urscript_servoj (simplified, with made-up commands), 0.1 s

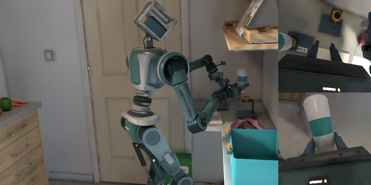R joints 6 26 -25 114 -65 -31 85, 549 -203 230, 97 2 25, 2 -100 -2, 55. L joints 64 12 -62 94 -133 86 33, 527 -43 185, 41 -28 -87, -57 -82 0, 36. Torso joints 416. Base. Camera -775 -1600 675, 40 89 -24, 90 -42 -6
right: servoj([0.0994, 0.4517, -0.4293, 1.9851, -1.1311, -0.5337, 1.4758])
right: rq_move(127)
left: servoj([1.1149, 0.2095, -1.0852, 1.6344, -2.3204, 1.5092, 0.5708])
left: rq_move(172)
set_torso([0.416])
set_base([0.000, 0.000, 0.0000])

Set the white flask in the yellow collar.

right: servoj([0.1946, 0.3005, -0.4798, 1.8148, -1.2469, -0.5751, 1.4760])
right: rq_move(135)
left: servoj([1.0351, 0.3512, -1.0516, 1.8669, -2.3122, 1.5706, 0.6162])
set_torso([0.417])
